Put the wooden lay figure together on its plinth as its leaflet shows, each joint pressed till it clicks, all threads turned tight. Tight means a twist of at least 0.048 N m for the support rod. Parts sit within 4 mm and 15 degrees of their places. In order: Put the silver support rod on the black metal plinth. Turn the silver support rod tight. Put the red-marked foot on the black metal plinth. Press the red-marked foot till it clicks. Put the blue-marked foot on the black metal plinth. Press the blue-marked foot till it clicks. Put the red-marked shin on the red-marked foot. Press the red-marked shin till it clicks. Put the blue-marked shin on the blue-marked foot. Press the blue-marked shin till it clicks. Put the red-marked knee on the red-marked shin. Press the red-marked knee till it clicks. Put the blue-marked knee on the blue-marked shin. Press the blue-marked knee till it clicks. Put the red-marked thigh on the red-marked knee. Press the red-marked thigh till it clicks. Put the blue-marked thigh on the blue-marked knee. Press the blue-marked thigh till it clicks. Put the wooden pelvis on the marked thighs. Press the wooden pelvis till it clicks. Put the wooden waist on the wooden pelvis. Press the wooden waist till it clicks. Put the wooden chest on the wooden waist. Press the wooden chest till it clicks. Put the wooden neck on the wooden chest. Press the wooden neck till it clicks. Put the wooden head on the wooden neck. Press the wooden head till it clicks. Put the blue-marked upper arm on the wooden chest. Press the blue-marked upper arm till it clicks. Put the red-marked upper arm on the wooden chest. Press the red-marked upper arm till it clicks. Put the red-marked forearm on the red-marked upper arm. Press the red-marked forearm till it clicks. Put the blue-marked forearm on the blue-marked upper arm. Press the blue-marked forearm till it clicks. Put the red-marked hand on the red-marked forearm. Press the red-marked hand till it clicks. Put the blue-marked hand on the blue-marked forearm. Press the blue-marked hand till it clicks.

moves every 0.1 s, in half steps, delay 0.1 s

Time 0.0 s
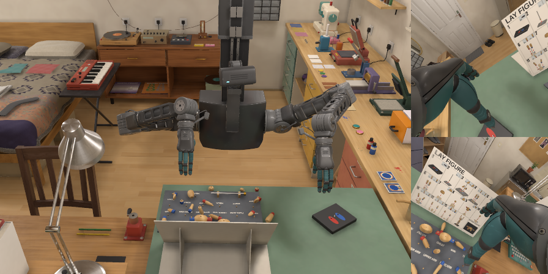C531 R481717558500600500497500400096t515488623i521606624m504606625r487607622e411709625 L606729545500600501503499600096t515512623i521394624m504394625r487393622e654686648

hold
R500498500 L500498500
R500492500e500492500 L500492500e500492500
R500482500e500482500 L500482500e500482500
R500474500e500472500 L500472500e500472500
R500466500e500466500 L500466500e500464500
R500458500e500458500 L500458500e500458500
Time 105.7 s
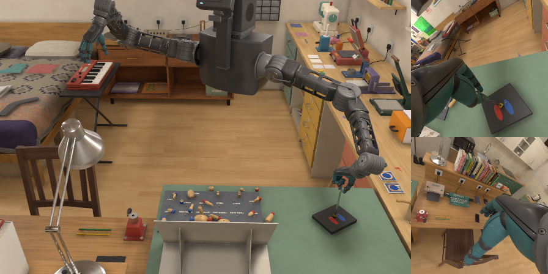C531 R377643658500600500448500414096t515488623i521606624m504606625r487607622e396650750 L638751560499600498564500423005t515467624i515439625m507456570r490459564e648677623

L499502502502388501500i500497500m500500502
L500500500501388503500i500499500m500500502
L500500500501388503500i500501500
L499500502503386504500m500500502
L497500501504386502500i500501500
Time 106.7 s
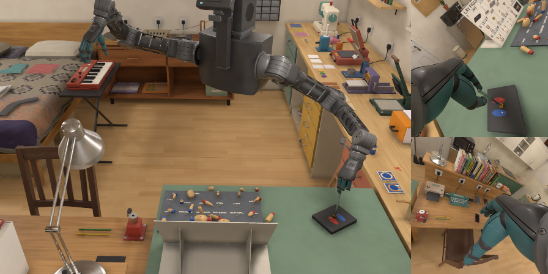C531 R377643658500600500448500414096t515488623i521606624m504606625r487607622e396650750 L637751560499600499546501589008t515469624i516437625m506457574r490460566e646706670

L496500498499428502500
hold
L499500497
hold
L498500499500500500500
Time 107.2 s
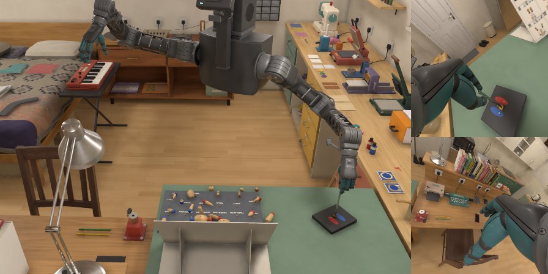C531 R377643658500600500448500414096t515488623i521606624m504606625r487607622e396650750 L637751560498600498516502599007t515469624i516437625m506457574r490460566e641712673

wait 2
Lt500496500i500504500
L499502502
Lt500496500i500505500
Lt500496500i501505500
Li501505500
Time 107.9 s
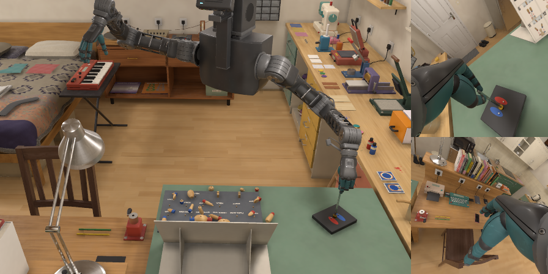C531 R377643658500600500448500414096t515488623i521606624m504606625r487607622e396650750 L637751560498600498516502599001t515465624i516442626m506457574r490460566e641712674

Lt500496500i501505500
Lt500496500i499500500
Lt500499500i500501499
Lt500497499i501507498m500500499r500500499
Lt500495498i501510497m501500497r500500497
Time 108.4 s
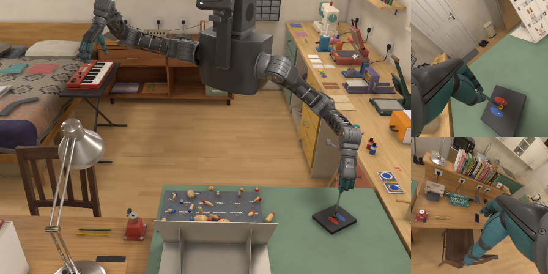C531 R377643658500600500448500414096t515488623i521606624m504606625r487607622e396650750 L637751560498600498516502599000t515463624i516443626m506457574r490460566e641712674

L500500500500518500500
L502500501501558498500t500494498m500500497r500500497
L502500501501592498500m500500497r500500497
L502500501499610497500m500500497e530466432
L502500501498616499500m500500497r500500497
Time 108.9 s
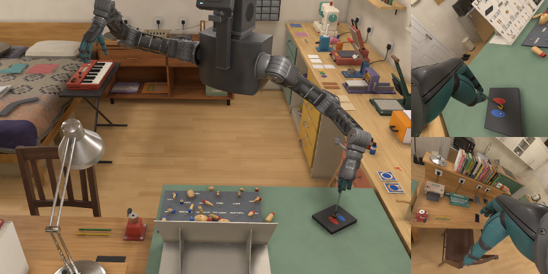C531 R377643658500600500448500414096t515488623i521606624m504606625r487607622e396650750 L637751560499600499564501577000t515462624i516444626m506457569r490460561e646706666

L500500500498620499500
L500498500498620499500m500500497r500499498
L500498500498618499500
L500498500501618498500
L500498500499618497500i501507498m500499499r499499499e498434394
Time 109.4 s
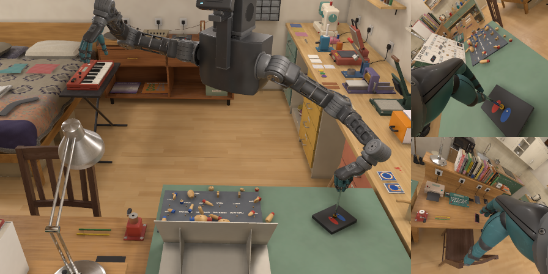C531 R377643658500600501448500414096t515488623i521606624m504606625r487607622e396650750 L637751560499600498599501485000t515463624i516445626m506456566r490459558e649695640

L500498500499618497500e496422402
L500498500499618497500e491414411
L501496498499618497500
L501496498499618497500
L500498500499604497500
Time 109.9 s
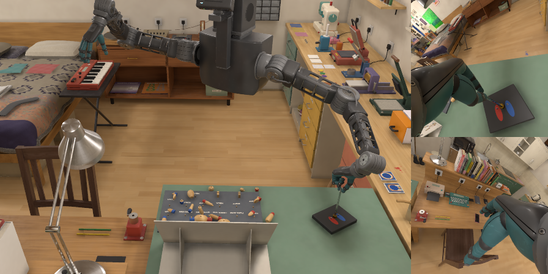C531 R377643658500600501448500414096t515488623i521606624m504606625r487607622e396649750 L637751560498600498538499408000t518463624i516446626m506456565r489458558e647678620

L500498500499564497500t496494498
L498498499500526500500
hold
L496498500500500500500
hold
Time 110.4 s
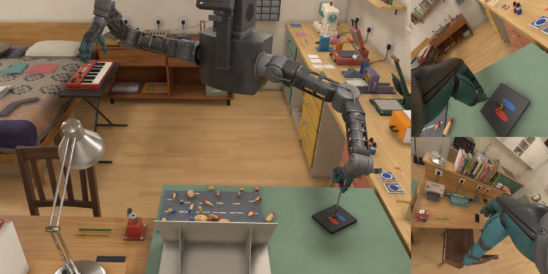C531 R377643658500600500448500414096t515488623i521606624m504606625r487607622e396649750 L638751561498600499511499401000t517462624i516447625m506456565r489458558e646676618

hold
L500500500
hold
hold
Lt497494498i501503499
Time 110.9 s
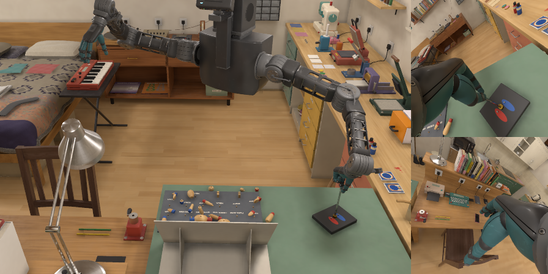C531 R377643658500600500448500414096t515488623i521606624m504606625r487607622e396649750 L638751561499600499511499401000t516462624i517448625m506456565r489458558e646675618

hold
L500500500
hold
R503500499 Lt498493498i500502499
hold
Lt499494498
Lt499498499i500501500
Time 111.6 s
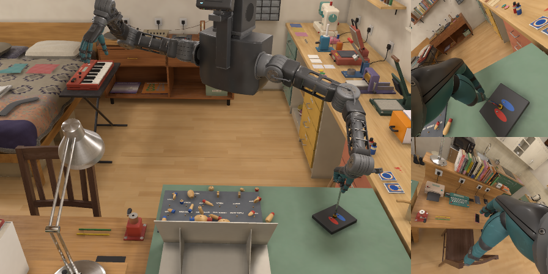C531 R378643658500600500448500414096t515488623i521606624m504606625r487607622e396649750 L638751561499600499511499401000t515462624i517449625m506456565r489458558e646675619

Lt500501500i500499500
Lt500503500i500497500
Lt500504500i500495500
Lt500511500i499486501m500500502r500501503
Lt499511500i498487501m500499504r500501505
Lt500506500m500501506r500501506
Lm500501505r501501505
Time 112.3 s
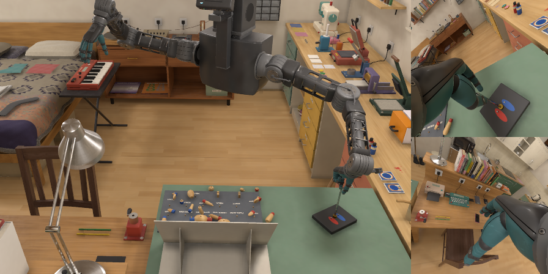C531 R378643658500600500448500414096t515488623i521606624m504606625r487607622e396649750 L638751561499600499511499401013t515473624i516436625m506455568r489459561e646675619

Lm500501504
Lr500500502
L498492499500496500500m500500502
L494482499500492500500
L494476499500488500500
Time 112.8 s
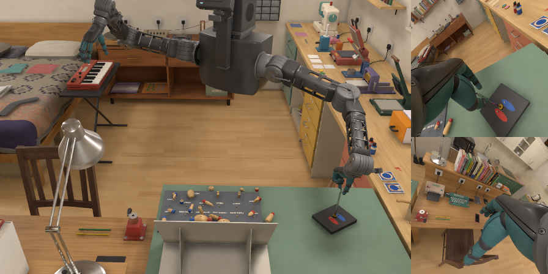C531 R377643658500600500448500414096t515488623i521606624m504606625r487607622e396649750 L638750561498600499513499401013t515473624i515434625m507456573r490460566e646675619

L497478501500486500500
L500486500500488500500
hold
L500498500
hold
